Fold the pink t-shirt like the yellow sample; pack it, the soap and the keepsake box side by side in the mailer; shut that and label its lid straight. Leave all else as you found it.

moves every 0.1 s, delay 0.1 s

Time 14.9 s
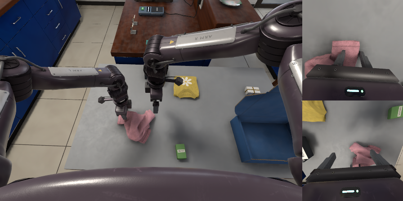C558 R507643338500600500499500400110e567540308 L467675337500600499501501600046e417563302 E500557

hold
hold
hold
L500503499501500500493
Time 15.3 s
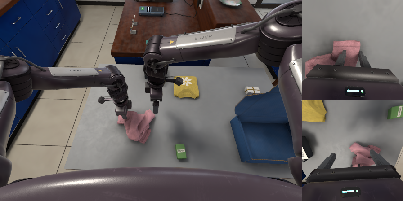C558 R507643338500600500499500400110e567540308 L467675337500600499501501600040e417563303 E500557

hold
hold
hold
L499503500501500501494
hold
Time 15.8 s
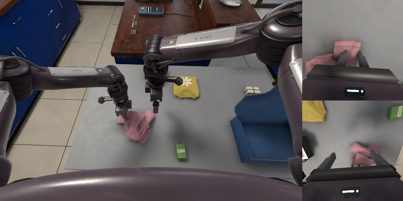C558 R507643338500600500499500400110e567540308 L467675337500600499501501600028e417563303 E500557

L500502500
hold
L499503500501499500494
hold
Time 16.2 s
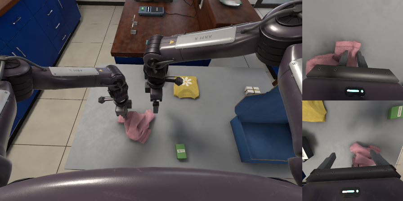C558 R507643338500600500499500400110e567540308 L467675337500600499501501600028e417563303 E500557

hold
hold
L500502500501500500494
hold
hold
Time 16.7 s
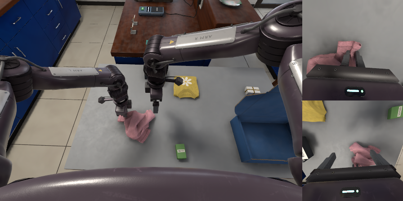C558 R507643338500600500499500400110e567540308 L467675337500600499500501600017e417563303 E500557

hold
L499502499501500500493
hold
hold
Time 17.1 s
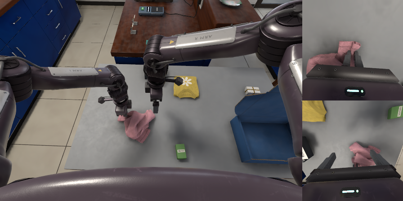C558 R507643338500600500499500400110e567540308 L467675337500600499500501600011e417563302 E500557

hold
L500502499501500501497
L500502499501500501497
hold
hold
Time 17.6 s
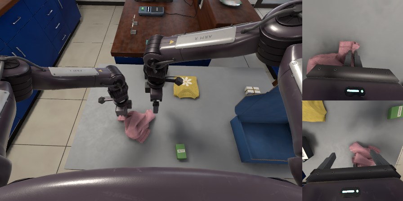C558 R507643338500600500499500400110e567540308 L467675337500600499500501600007e417563302 E500557

L499502500501500500495
hold
L500501499500500500500
hold
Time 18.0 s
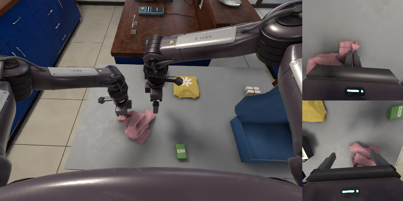C558 R507643338500600500499500400110e567540308 L467675337500600500500500600003e417563302 E500557

hold
hold
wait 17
R500501499500498500497 L499500498
R499502500500497500500 L498499498
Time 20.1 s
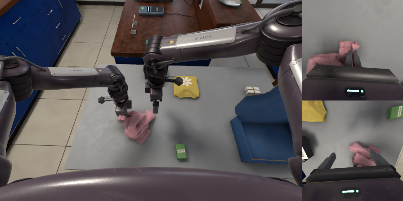C558 R507643338500600500499500400110e567540308 L467675337500600500500500600003e417563302 E500557

R498503500500496500490 L496497499
R497505500500494500481 L495494499
R497506499500493500500 L495492499
R497506499500492500489 L496491499
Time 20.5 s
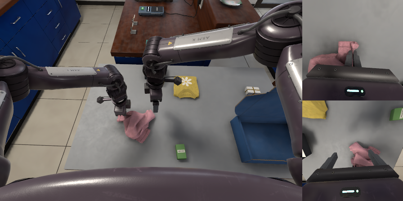C558 R507644338500600500505500400099e565540308 L466674337500600500500500600003e415563301 E500557

R497507500500492500500 L496491499
R497507501500492500491 L495491499e499493501
R497507501501491500500 L494492499
R497507500501491500493 L494492499
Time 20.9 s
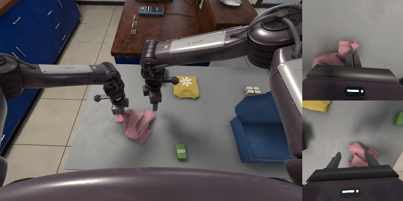C558 R505648338500600499518499402072e562542308 L464671337500600500500500600003e413560301 E500557

R497508500500492500500 L492493498
R496508500500492500493 L491494499
R496508500500492501500 L489495499
R497508501500492501494 L488496499
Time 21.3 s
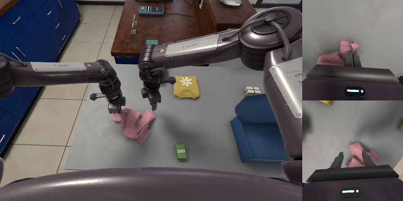C558 R503652339501600500531500405058e559543309 L460668337500600500501500600003e410558300 E500557

R497508500500491500500 L488496498
R497507500500492500494 L488496498
R497507500500493500500 L489497499
R497506499501494500500 L491497500
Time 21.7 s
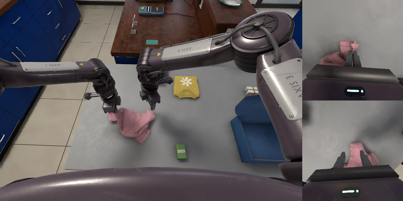C558 R501655340500600500543500410046e556545309 L455666336500600500501500600003e406556297 E500557

R498504500501495500500 L493497499
R500503500500496500500 L495498499
hold
R501499499500500500497
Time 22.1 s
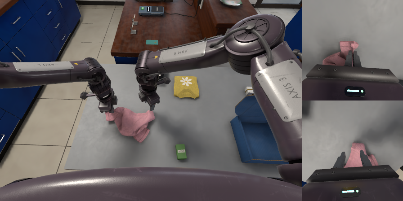C558 R500658340500600500550500413046e554546309 L451666337500600500500500600003e404556296 E500557

R501499499500500500497
hold
hold
hold
hold
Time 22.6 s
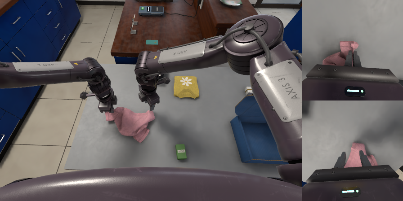C558 R500658340500600500550499414043e554546309 L451666337500600500500500600003e404556296 E500557

hold
hold
L502498499
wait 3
R500500499500502500500
R500502498500503500500
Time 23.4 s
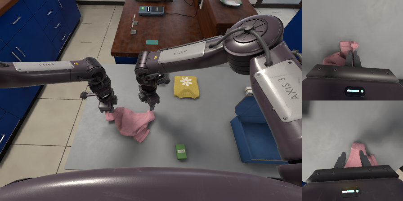C558 R500658340500600500550499414043e554546309 L451665337500600500500500600003e404555296 E500557

R500503498500504501500
R500505498501506501497
R499506498500507500500
R498507498500508500500
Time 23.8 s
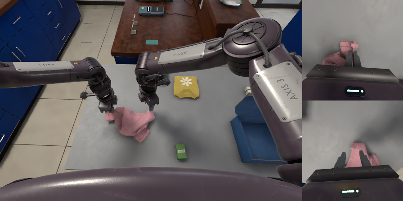C558 R500660340500600500544500410043e554548309 L451665337500600500500500600003e404555296 E500557

R498507498500508500500
R499507498500508500497
R499507498500508500500
R499507498500508500500
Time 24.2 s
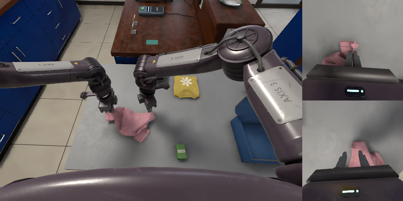C558 R498663340500600500535500406037e553552308 L451665337500600500500500600003e404555296 E500557

R499507498501508500500e495507499
R499508498501508500497e494507499
R499511498500507500500e493509498
R500513498500505500500
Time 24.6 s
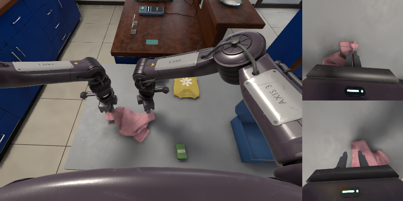C558 R497666339500600500521500402034e551555308 L451665337500600500500500600003e404555296 E500557

R500514498500503500500
R500513499
R501511499500501501500
R501508499
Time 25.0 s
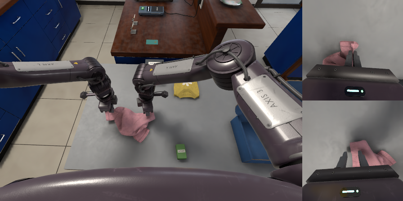C558 R497672339500600500516500401034e549559308 L451665337500600500500500600003e404555296 E500557

R502504499
R501501499
hold
hold
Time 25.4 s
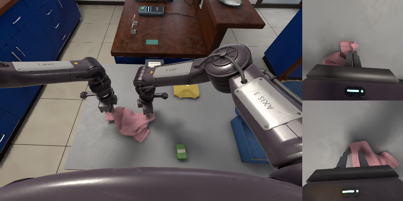C558 R497675339500600500515500401034e549561307 L451665337500600500500500600003e404555296 E500557

hold
R501501498
R501502498
R501501498
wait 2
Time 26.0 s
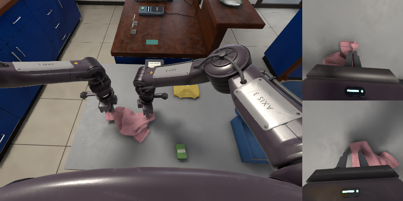C558 R497676339500600499515500401034e549561307 L451665337500600500500500600003e404555296 E500557

R501501498500500500495
hold
hold
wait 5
R501500499501500500494 L501499499
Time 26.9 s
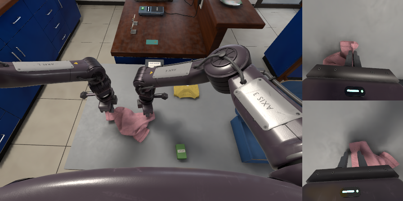C558 R497676339500600499515499401029e549561307 L451665337500600500500500600003e404555296 E500557

hold
hold
R502500499500500500494
hold
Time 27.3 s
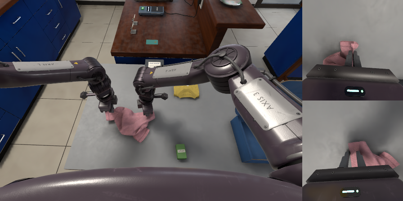C558 R497676339500600500515500401017e549561307 L451665337500600500500500600003e404555296 E500557

R501500499
hold
hold
R501500499501500500494
hold
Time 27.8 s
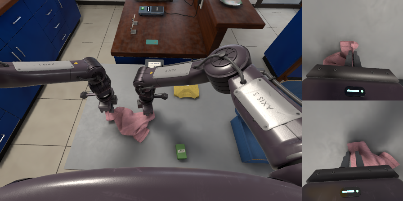C558 R497676339500600500515500401017e549561307 L451665337500600500500500600003e404555296 E500557

R501500499500500500500
hold
R501500499500500500496
hold
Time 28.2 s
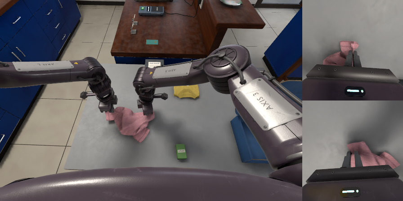C558 R497676339500600500515500401011e548561307 L451665337500600500500500600003e404555296 E500557

hold
hold
R501500498500500500495
hold
hold
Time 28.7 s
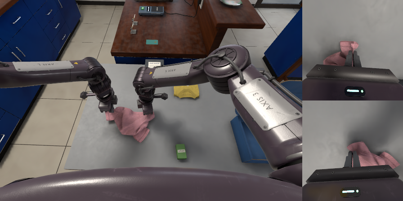C558 R497676339500600500515500401003e548561307 L451665337500600500500500600003e404555296 E500557

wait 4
R501495498 L501496498
R501489497500501500500 L501493498
R501482497500503500500 L500488497
R500476496500503501500 L500485496
